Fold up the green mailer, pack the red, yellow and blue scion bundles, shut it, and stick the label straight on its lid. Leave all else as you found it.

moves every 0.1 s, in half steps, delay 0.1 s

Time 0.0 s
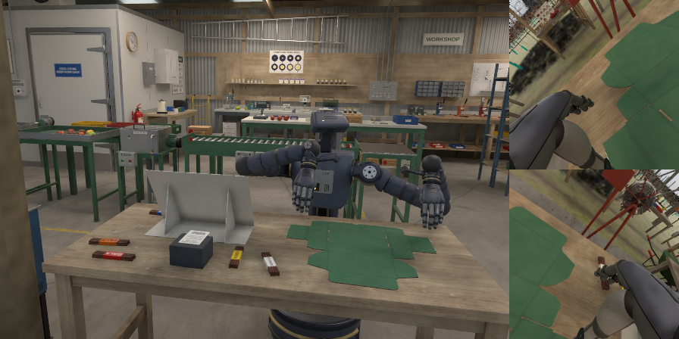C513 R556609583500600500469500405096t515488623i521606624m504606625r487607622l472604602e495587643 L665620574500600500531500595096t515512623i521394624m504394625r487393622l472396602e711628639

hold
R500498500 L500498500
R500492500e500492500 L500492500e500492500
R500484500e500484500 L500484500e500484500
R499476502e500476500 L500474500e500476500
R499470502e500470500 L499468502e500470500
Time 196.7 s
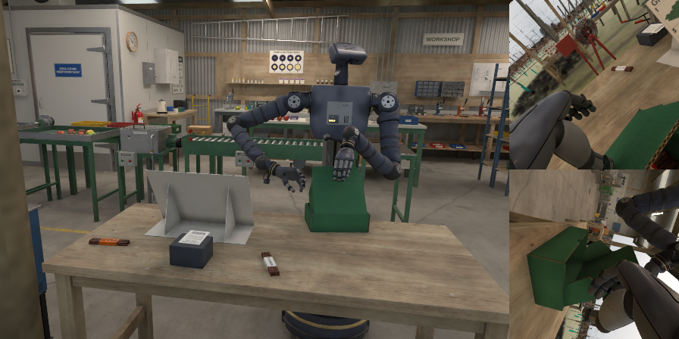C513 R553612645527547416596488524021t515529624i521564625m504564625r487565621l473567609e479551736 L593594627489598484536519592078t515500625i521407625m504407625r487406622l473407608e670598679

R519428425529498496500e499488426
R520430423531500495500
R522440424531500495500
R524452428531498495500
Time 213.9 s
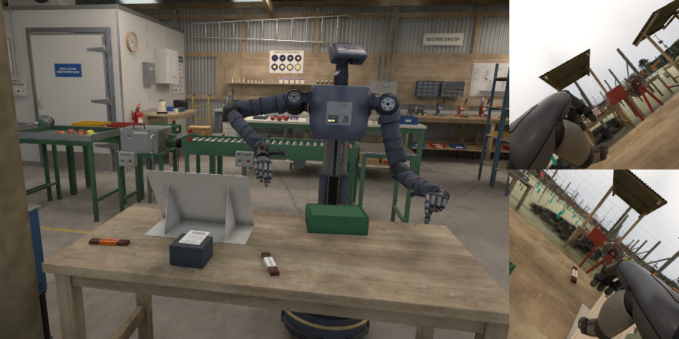C513 R516603638500587450502450413052t515513624i521580625m504580625r487580621l472582609e474534741 L658614565453557433533582547024t515480624i515426625m506457575r490460567l478461560e681600684

B518499449
B520499442
L497500500 B523499436
R499502502 B525498430
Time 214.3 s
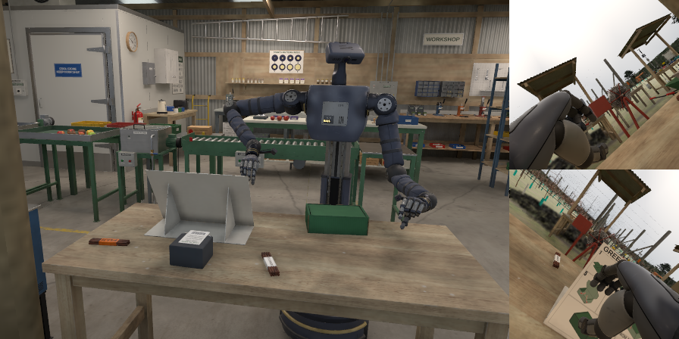C513 R500603647493587451489450414052t515513624i521580625m504580625r487580621l472582609e474533752 L630615553444557440539582542024t515480624i515426625m506457575r490460567l478461560e672600671

B526498425
B527498423
R499500502 L499498502 B528498422
B529498420
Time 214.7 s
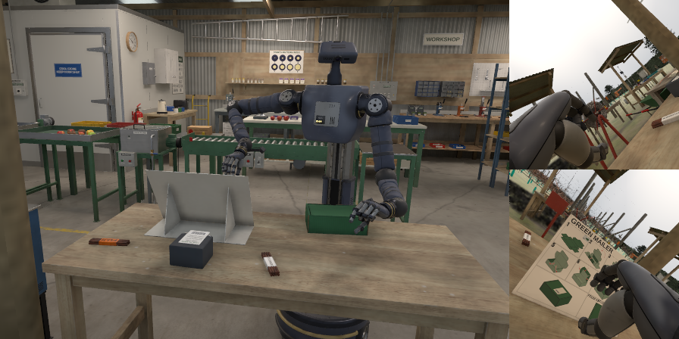C513 R479603664482587453470450419052t515513624i521580625m504580625r487580621l472582609e478533772 L584615544432558455548582532024t515480624i515426625m506457575r490460567l478461560e652600649

B529498420
B528498422
B527498424
B525498428
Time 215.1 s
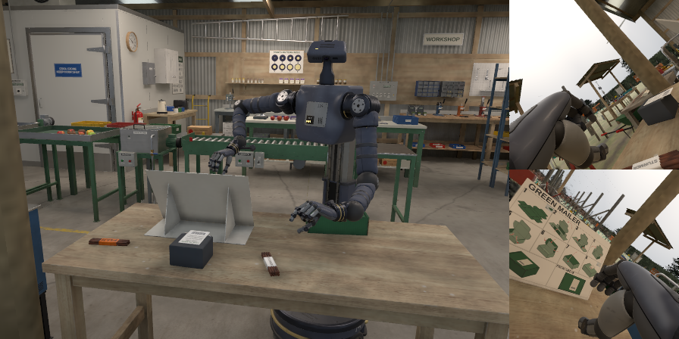C513 R460603690470587460449450430052t515513624i521580625m504580625r487580621l472582609e489533797 L529615546422558475555582518024t515480624i515426625m506457575r490460567l478461560e619600627

B523498434
B521498441
R501498498 B519499448
B516499456
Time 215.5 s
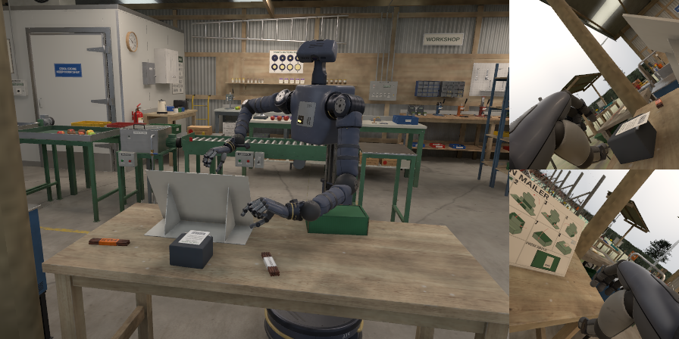C513 R452603709464587465438450439052t515513624i521580625m504580625r487580621l472582609e498533807 L496615555419558488557582508024t515480624i515426625m506457575r490460567l478461560e601600620

L504500498 B513499463
B510499472
B507499482
R501500498 B503499492
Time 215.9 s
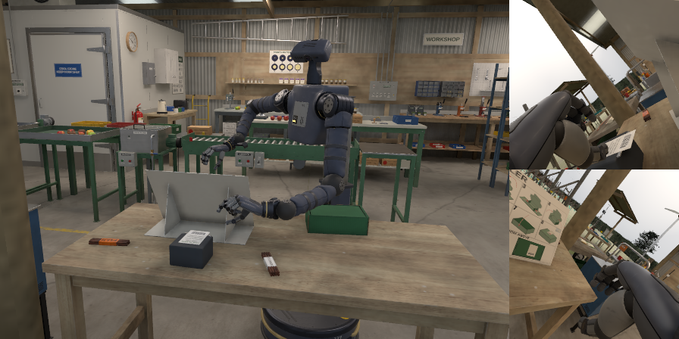C513 R449603721461587469432450446052t515513624i521580625m504580625r487580621l472582609e506533815 L476615563418558496558582502024t515480624i515426625m506457575r490460567l478461560e585600616

L503500497
R501498498
L503498500
hold
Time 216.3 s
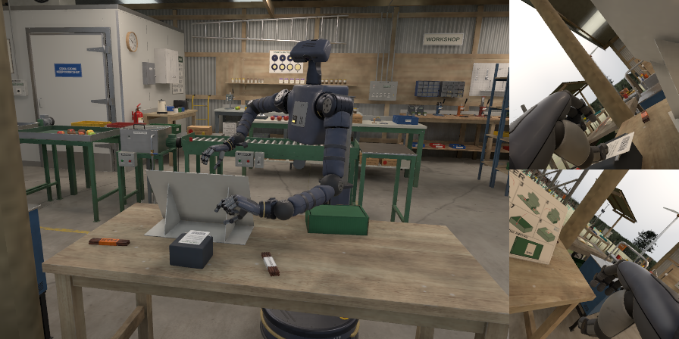C513 R449603720460587470432450446052t515513624i521580625m504580625r487580621l472582609e506534815 L476615563418557497557582502024t515480624i515426625m506457575r490460567l478461560e585600616

hold
hold
hold
L497528503t500498500i500502500 B500500500
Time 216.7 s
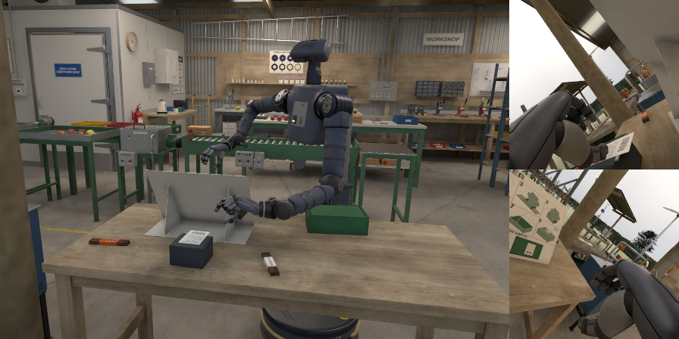C513 R449603721460587470432450446052t515513624i521580625m504580625r487580621l472582609e506534815 L476615563418558497557582502024t515480624i515426625m506457575r490460567l478461560e585600616

L494556508t500497500m500500499r500500499l501500499
L492568509t501493499i501507499m500500497r500500497l501500498
L489562507t500499500i500501500m500499500r500500499l501500500
L479548506500502500500t500497500i500503500m500500501l501500500
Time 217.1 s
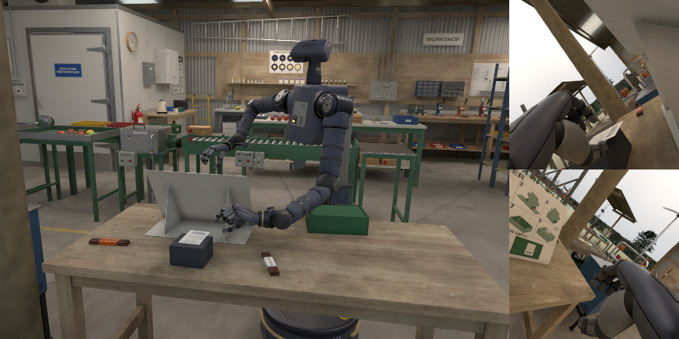C513 R448603721460587470432450446052t515513624i521580625m504580625r487580621l472582609e506534815 L474628565418557497557582502017t515476624i515431625m506457573r490460565l479461559e579600619

L470528501t500500501i500501501r500500501l500500501
L459514499t500498500i500502500
L454506498t500498500i500502500
L460502498t500497500i500503500
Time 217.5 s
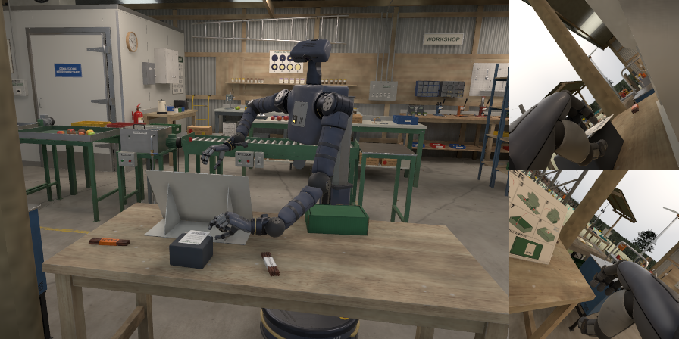C513 R449603721460587470432450446052t515513624i521580625m504580625r487580621l472582609e506534815 L466632565418557498557582502016t515475624i515432625m506457574r490460566l479461560e569597616

L472500500t500494499i500506499m500500498r500500498l500500498
L482500500t500499500i500501500m500499500r500500501l501500500
L490500499t500497499i500503499r500499500l501500500
L496500499t500500501i500501501m500500501r500500501l500500501
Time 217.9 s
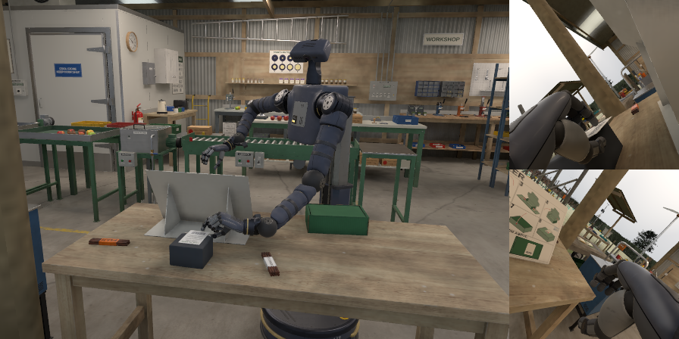C513 R449603721460587470432450446052t515513624i521580625m504580625r487580621l472582609e506534815 L461632565418557498557582502011t515471624i516435625m506456573r490460566l479461559e565595615

Lt500499500i500502500
Lt500494499i500506499m500500498r500500498l500500498
Lt500498500i500502500m499500500r499500500l501500500
Lt500495499i500505499m500500499r500500499l500500499
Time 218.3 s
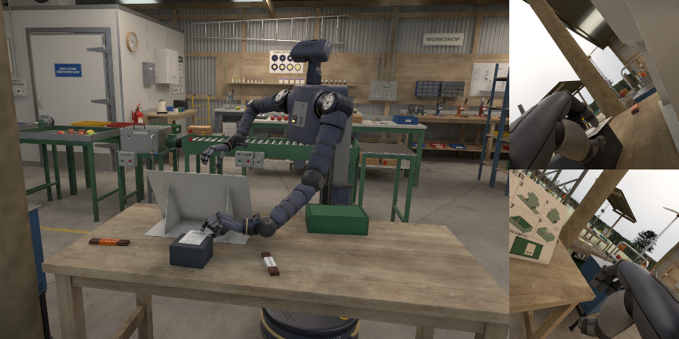C513 R449603721460587470432450446052t515513624i521580625m504580625r487580621l472582609e506534815 L461632565418557498557582502005t516467624i516439625m506457573r490460565l479461559e565595615

Lt499499501i500502501m500500502r500500501l500500501
Lt499498501i500503501
Lt500498501i500502501
Lt500496500i501505500
Lt500495500i501506500
